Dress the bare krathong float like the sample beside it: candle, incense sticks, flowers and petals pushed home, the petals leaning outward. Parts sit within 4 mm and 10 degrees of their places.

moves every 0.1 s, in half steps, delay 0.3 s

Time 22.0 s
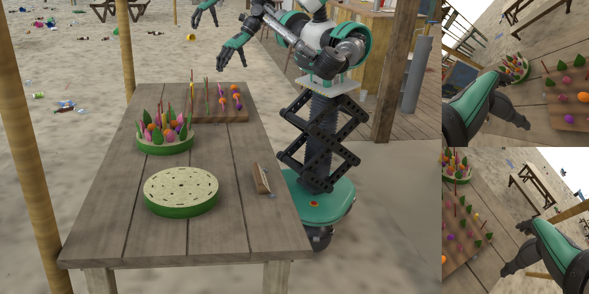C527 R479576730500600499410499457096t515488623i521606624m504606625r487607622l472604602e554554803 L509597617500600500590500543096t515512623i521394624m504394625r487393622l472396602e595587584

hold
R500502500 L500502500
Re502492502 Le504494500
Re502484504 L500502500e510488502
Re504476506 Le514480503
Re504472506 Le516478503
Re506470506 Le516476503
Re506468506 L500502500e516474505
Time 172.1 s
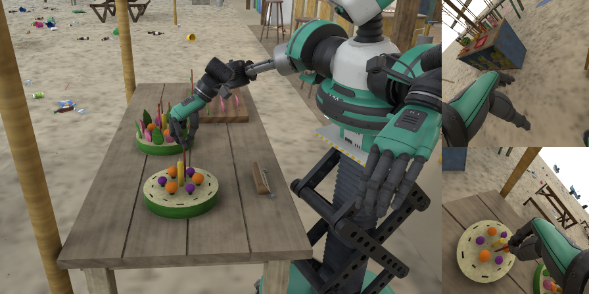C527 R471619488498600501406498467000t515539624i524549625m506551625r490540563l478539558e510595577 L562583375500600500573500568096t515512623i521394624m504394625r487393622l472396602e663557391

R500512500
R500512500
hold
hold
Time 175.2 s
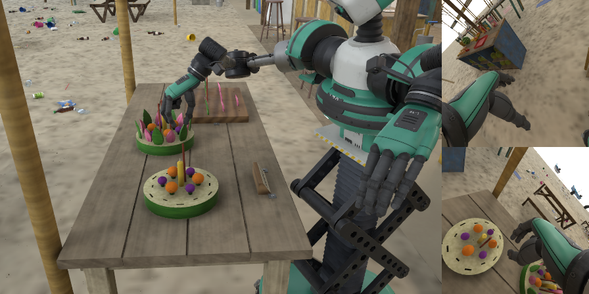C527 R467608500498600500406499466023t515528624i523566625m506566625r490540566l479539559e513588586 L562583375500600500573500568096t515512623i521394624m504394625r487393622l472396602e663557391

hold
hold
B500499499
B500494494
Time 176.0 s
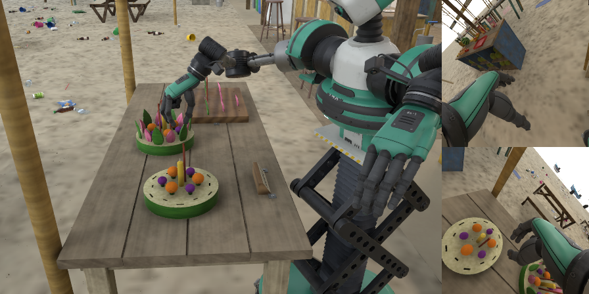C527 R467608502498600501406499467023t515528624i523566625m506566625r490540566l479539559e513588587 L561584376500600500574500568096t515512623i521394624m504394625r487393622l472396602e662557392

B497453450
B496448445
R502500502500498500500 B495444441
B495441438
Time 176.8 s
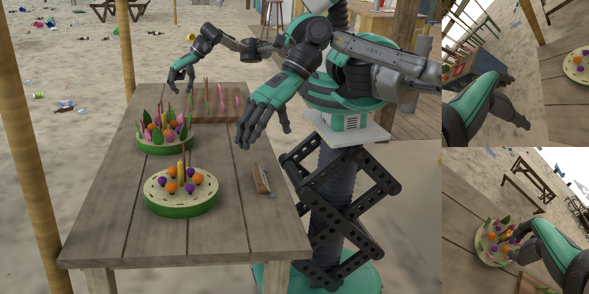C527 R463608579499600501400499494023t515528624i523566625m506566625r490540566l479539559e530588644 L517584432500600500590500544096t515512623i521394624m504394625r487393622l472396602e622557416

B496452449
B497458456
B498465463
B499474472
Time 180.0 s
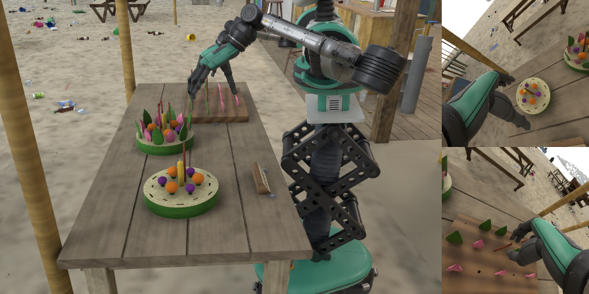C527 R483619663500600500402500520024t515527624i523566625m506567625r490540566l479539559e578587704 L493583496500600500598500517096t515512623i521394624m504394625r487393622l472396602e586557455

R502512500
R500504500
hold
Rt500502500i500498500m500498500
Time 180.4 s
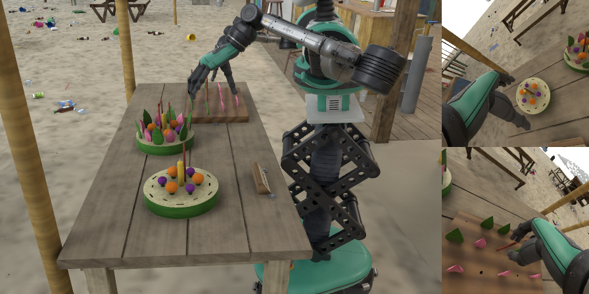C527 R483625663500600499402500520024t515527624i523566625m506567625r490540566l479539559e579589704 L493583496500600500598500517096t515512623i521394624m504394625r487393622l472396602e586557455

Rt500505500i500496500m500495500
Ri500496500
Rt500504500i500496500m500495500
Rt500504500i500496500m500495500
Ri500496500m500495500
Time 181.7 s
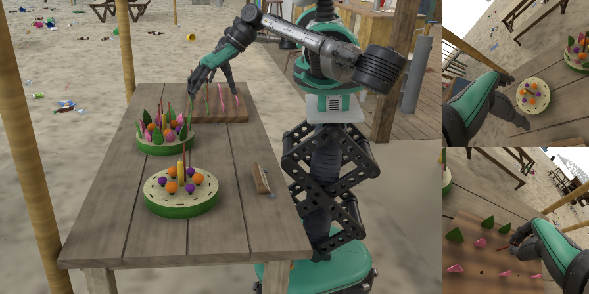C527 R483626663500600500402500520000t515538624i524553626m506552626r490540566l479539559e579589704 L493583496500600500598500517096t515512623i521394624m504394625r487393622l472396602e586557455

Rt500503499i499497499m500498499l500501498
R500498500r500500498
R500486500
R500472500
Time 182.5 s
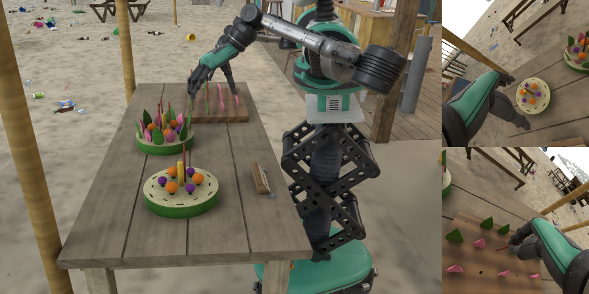C527 R483623664500600499402500520000t515540624i524551625m506550625r490540563l479540557e579588704 L493583496500600500598500517096t515512623i521394624m504394625r487393622l472396602e586557455

R497396484500492500500e458478492
R495392474502490500500e448476488
R489396462502484500500
R488406452500478500500
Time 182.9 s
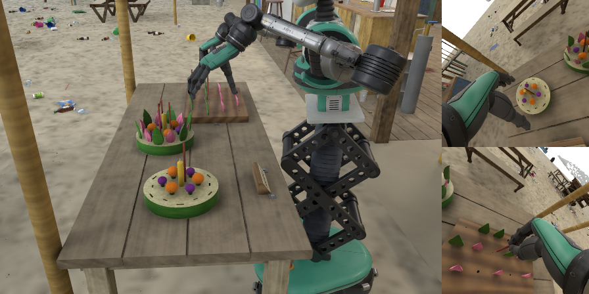C527 R483608663500600499402500519000t515540624i524551625m506550625r490540563l479540557e575586704 L493583496500600500598500517096t515512623i521394624m504394625r487393622l472396602e586557455

R486428445500476498500
R488450450500478500500
R493474470500486500500
R498492490
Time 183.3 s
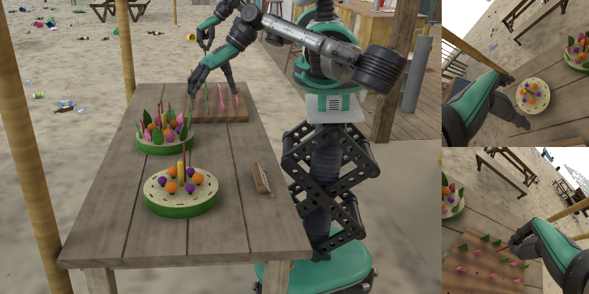C527 R481586655500600500400500507000t515540624i524551625m506550625r490540563l479540557e562581700 L493583496500600500598500517096t515512623i521394624m504394625r487393622l472396602e586557455

hold
hold
B500501501
B500505505
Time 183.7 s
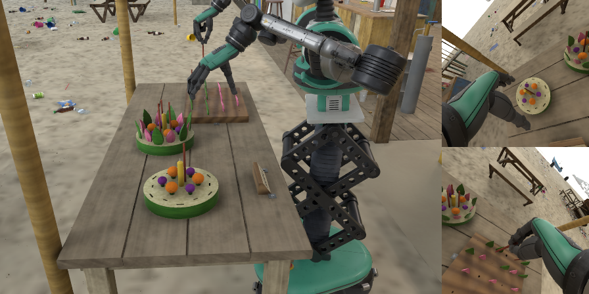C527 R479579648500600500400500496000t515540624i524551625m506550625r490540563l479540557e555579696 L493584496500600500598500517096t515512623i521394624m504394625r487393622l472396602e586557455

B500513513
B500522522
B500530532
B500538540
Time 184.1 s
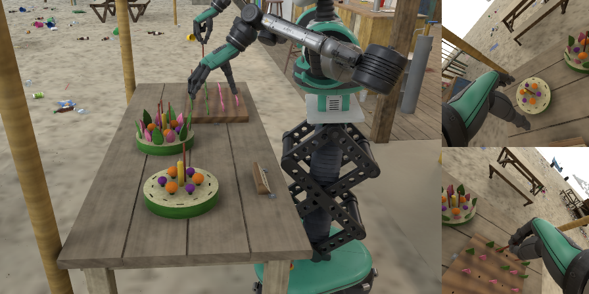C527 R479579647500600500400500496000t515540624i524551625m506550625r490540563l479540557e554579695 L493583495500600500598500518096t515512623i521394624m504394625r487393622l472396602e586557454

B499545547
B499550553
B498554557
B498557560
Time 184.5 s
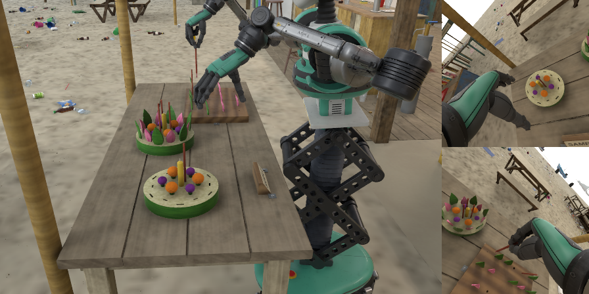C527 R471579625500600499401500487000t515540624i524551625m506550625r490540563l479540557e543579679 L499583475500600499596500526096t515512623i521394624m504394625r487393622l472396602e596557442

B498558562
R502498498 B498558562
B498557560
B499553556
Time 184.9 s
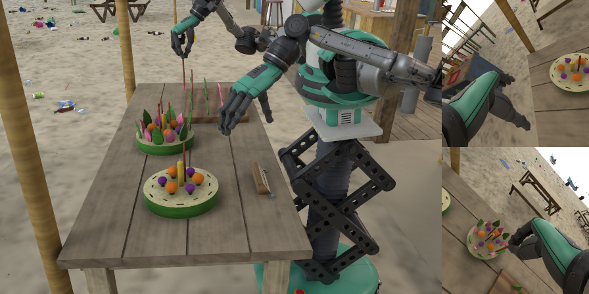C527 R463579581500600500404500471000t515540624i524551625m506550625r490540563l479540557e524579646 L515583437500600500591500542096t515512623i521394624m504394625r487393622l472396602e616557421

B499548551
B499543545
B500536538
B500528530
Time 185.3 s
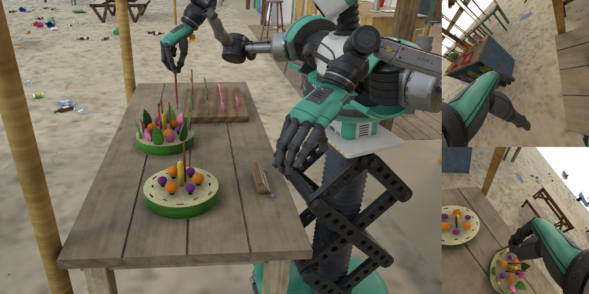C527 R462579532500600500411500454000t515540624i524551625m506550625r490540563l479540557e511579608 L539584401500600500582500557096t515512623i521394624m504394625r487393622l472396602e641557403

B500520521
B500511512
hold
hold
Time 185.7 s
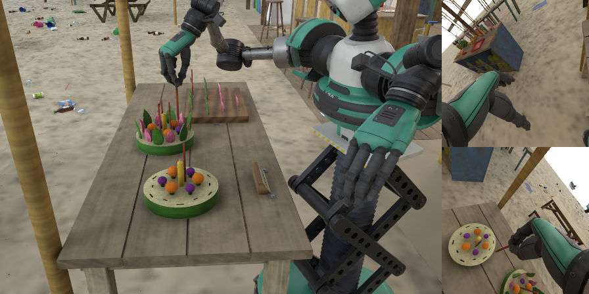C527 R467579501500600500417500444000t515540624i524551625m506550625r490540563l479540557e506579582 L558584379500600500575500567096t515512623i521394624m504394625r487393622l472396602e659557394

hold
hold
hold
R509492472500490500500
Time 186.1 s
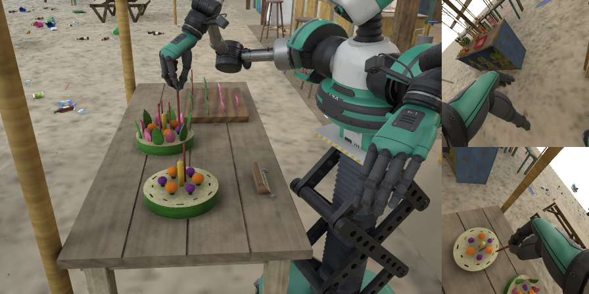C527 R468579496500600500418500443000t515540624i524551625m506550625r490540563l479540557e505579578 L562583376500600500573500568096t515512623i521394624m504394625r487393622l472396602e662557392

R516492451500480500500
R520516437500476500500
R520544435500476500500
R518570445500480500500
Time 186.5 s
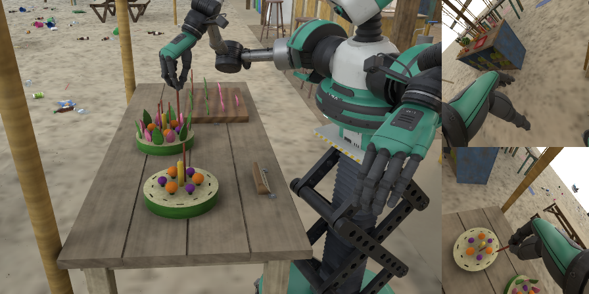C527 R468579494500600500419500441000t515540624i524551625m506550625r490540563l479540557e505579577 L562584376500600500573500568096t515512623i521394624m504394625r487393622l472396602e662557392

R513584460498486502500
R507592476498490502500
R502590488
R502580496500498500500
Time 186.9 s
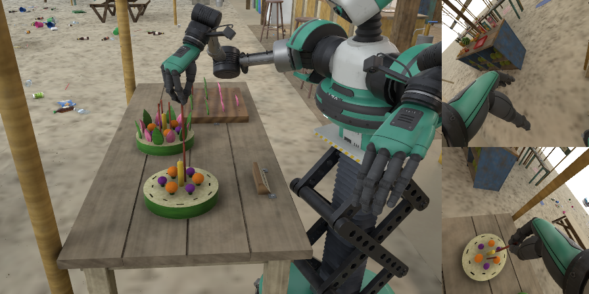C527 R472587481500600500430501428000t515540624i524551625m506550625r490540563l479540557e503583569 L561584376500600500573500568096t515512623i521394624m504394625r487393622l472396602e662557392

R502566498
R502550498
R500538500
R500520502
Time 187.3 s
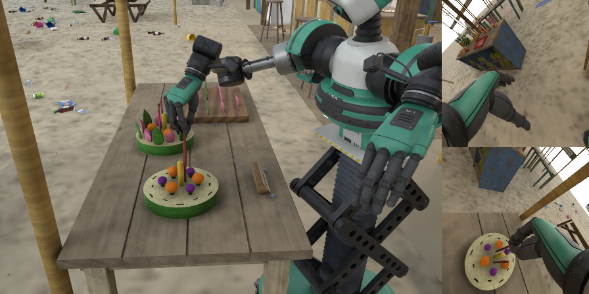C527 R473606478500600500434500425000t515540624i524551625m506550625r490540563l479540557e506592572 L561583377500600500573500568096t515512623i521394624m504394625r487393622l472396602e662557392

R500506500
R500500500
hold
hold
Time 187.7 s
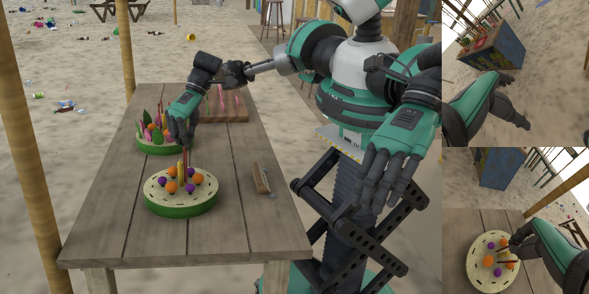C527 R473614478499600500434500425000t515540624i524551625m506550625r490540563l479540557e508595574 L561583377500600500573500568096t515512623i521394624m504394625r487393622l472396602e662557392

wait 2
R498508502498500500500
R496516504496498500500
R498512504496498500500
hold
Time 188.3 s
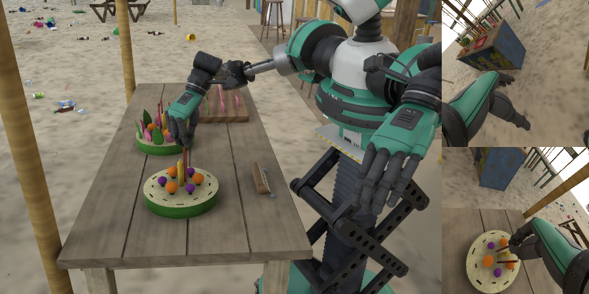C527 R473615478499600500434500425000t515540624i524551625m506550625r490540563l479540557e508595574 L561583377500600500573500568096t515512623i521394624m504394625r487393622l472396602e662557392

R500500500
hold
hold
hold
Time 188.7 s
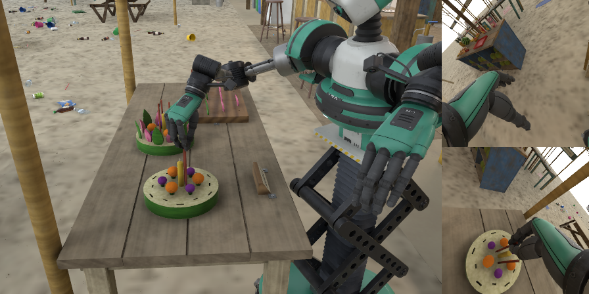C527 R473617478499600498435498424000t515540624i524551625m506550625r490540563l479540557e510596576 L561583377500600500573500568096t515512623i521394624m504394625r487393622l472396602e662557392

hold
R498502500
R496504500
R496506500
R498506500
R498506500
R498506500
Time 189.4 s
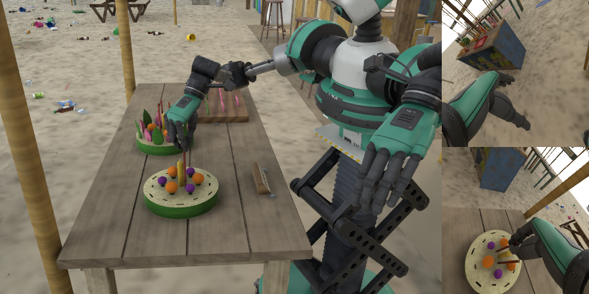C527 R472617478499600498435498424000t515540624i524551625m506550625r490540563l479540557e510596576 L561583377500600500573500568096t515512623i521394624m504394625r487393622l472396602e662557392

R498506500
R500504500
R500502500
hold
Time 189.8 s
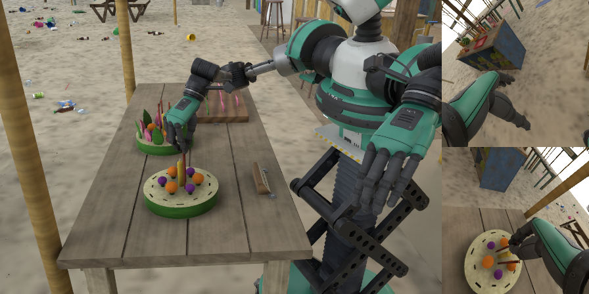C527 R472619478500600498435498424000t515540624i524551625m506550625r490540563l479540557e510597576 L561583377500600500573500568096t515512623i521394624m504394625r487393622l472396602e662557392

hold
hold
hold
hold
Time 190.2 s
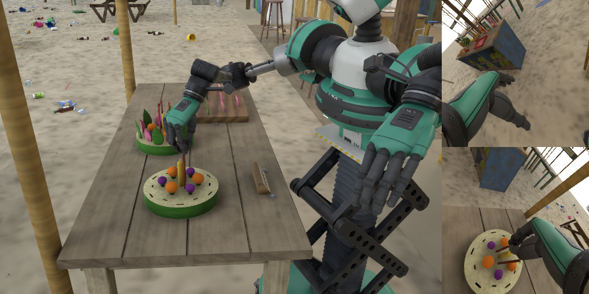C527 R472619478500600498435498424000t515540624i524551625m506550625r490540563l479540557e510597576 L561583377500600500573500568096t515512623i521394624m504394625r487393622l472396602e662557392

hold
hold
hold
hold
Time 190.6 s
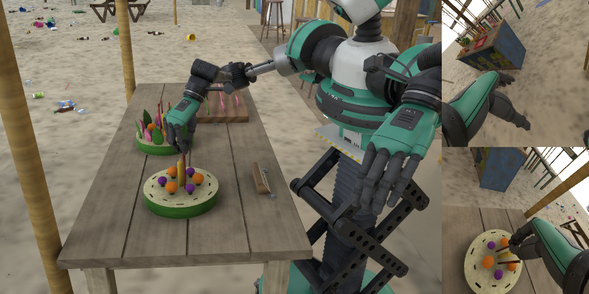C527 R472619478499600498435498424000t515540624i524551625m506550625r490540563l479540557e510597576 L561583377500600500573500568096t515512623i521394624m504394625r487393622l472396602e662557392

hold
hold
R502504500
R502510500
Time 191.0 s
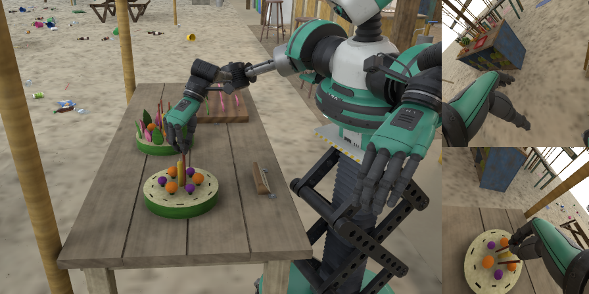C527 R472619478499600498435498424000t515540624i524551625m506550625r490540563l479540557e510597576 L561583377500600500573500568096t515512623i521394624m504394625r487393622l472396602e662557392

R502512500e502498506
R502514500
R500512500
R500510500
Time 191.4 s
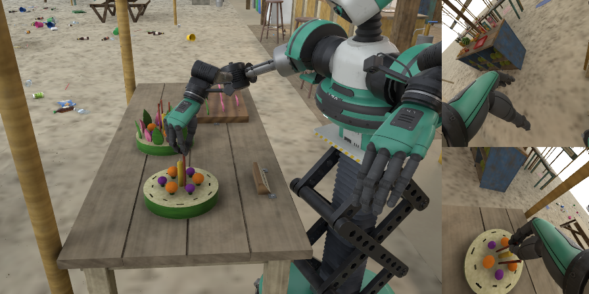C527 R472621478499600498435498424000t515540624i524551625m506550625r490540563l479540557e510597576 L561583377500600500573500568096t515512623i521394624m504394625r487393622l472396602e662557392

R500506500
hold
hold
hold
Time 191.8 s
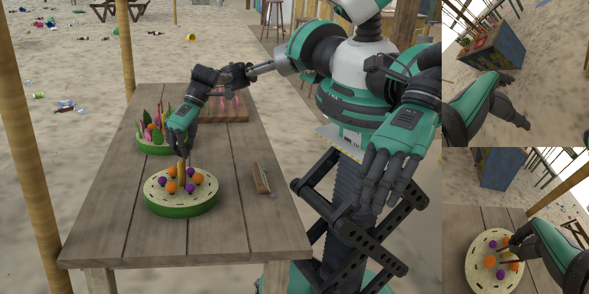C527 R472623478499600498435498424000t515540624i524551625m506550625r490540563l479540557e511597577 L561584377500600500573500568096t515512623i521394624m504394625r487393622l472396602e662557392

hold
hold
Ri500499500
Rt500499500i500503500m500503500
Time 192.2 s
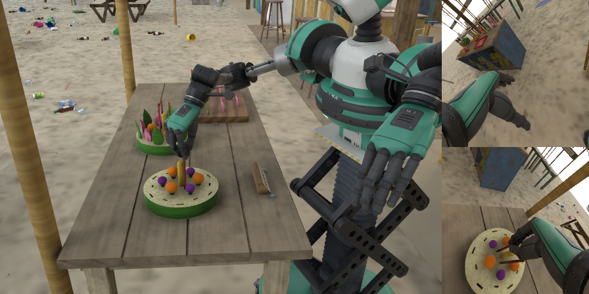C527 R472623478499600498435498424000t515540624i523551625m506550625r490540563l479540557e511597577 L561583377500600500573500568096t515512623i521394624m504394625r487393622l472396602e662557392

Rt500492500i501511501m500510500r500500502l500500501
Rt500488500i501514501m500515501l500500502
Ri501512499m500513500
Ri500508499m500510500r500500501
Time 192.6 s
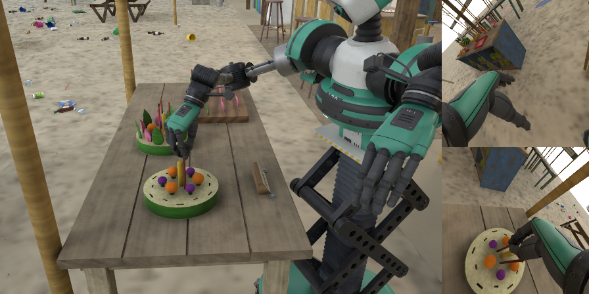C527 R472623478499600498435498424000t515540624i524552626m506551625r490540563l479540557e511597577 L561583377500600500573500568096t515512623i521394624m504394625r487393622l472396602e662557392

Ri499503499m500503500l500499501
Ri499500500m500500501
Rm500498500
hold
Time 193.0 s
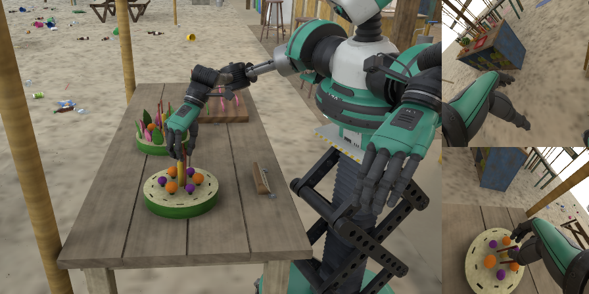C527 R472623478499600498435498424023t515529624i525566625m506567625r490540566l478540559e511597577 L561583377500600500573500568096t515512623i521394624m504394625r487393622l472396602e662557392

hold
Rt500504500i500496500m500495500
hold
Rt500504500i500496500m500495500
Rt500504500i500496500m500495500
Ri500496500m500495500
Rt499504500i500496500m500495500
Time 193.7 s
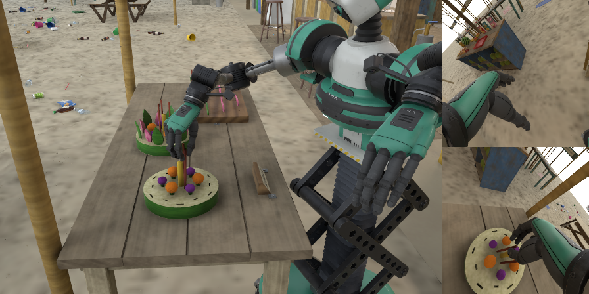C527 R472623478499600498435498424015t515532624i524562625m506561625r490540566l478539560e511597577 L561583377500600500573500568096t515512623i521394624m504394625r487393622l472396602e662557392

Rt499504500i500495500m500495500
Rt500504500i500495500m500495500
Rt500504500i500495500m500496500
Rt500504500i500495500
